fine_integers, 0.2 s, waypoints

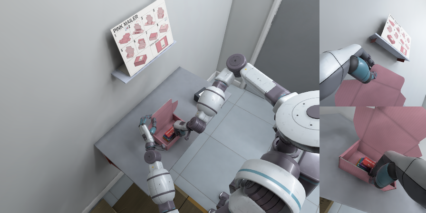R 572 19 912, 0 1 -100, 100 -4 0, 0, tips 22 47 153, 30 64 155, 5 65 154. L 717 128 1103, 38 -91 -18, -82 -24 -53, 9, tips 22 -45 152, 30 -72 154, 6 -75 154. Base. Camera 167 591 2212, 42 -41 -81, -75 -66 -5
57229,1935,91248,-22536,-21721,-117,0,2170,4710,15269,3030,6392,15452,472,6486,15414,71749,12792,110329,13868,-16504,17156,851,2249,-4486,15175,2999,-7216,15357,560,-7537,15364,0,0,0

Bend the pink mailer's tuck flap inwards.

57197,1918,90858,-22537,-21729,-44,0,2480,7342,14130,2884,4619,14599,604,5557,14942,70921,12719,110255,11692,-19568,18953,0,2135,-4310,15242,2997,-7265,15379,561,-7606,15495,7,0,3
